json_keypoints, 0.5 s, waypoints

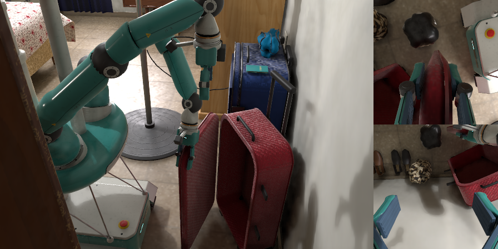R 551 -162 960, 0 0 -100, 0 100 0, 96. L 469 -49 575, -9 -33 -94, -96 29 -2, 31. Camera 615 -963 1420, -12 80 -58, 99 14 -1
{"right": {"points": [551.4, -161.8, 1079.6, 551.1, -219.7, 959.5, 551.1, -103.7, 959.6]}, "left": {"points": [479.4, -9.0, 687.8, 444.7, -41.7, 574.8, 493.4, -56.6, 575.7]}}

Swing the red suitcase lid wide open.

{"right": {"points": [551.5, -161.7, 1079.5, 551.4, -219.6, 959.5, 551.4, -103.6, 959.5]}, "left": {"points": [392.7, 42.7, 687.8, 349.1, 24.3, 575.0, 387.0, -4.5, 575.1]}}
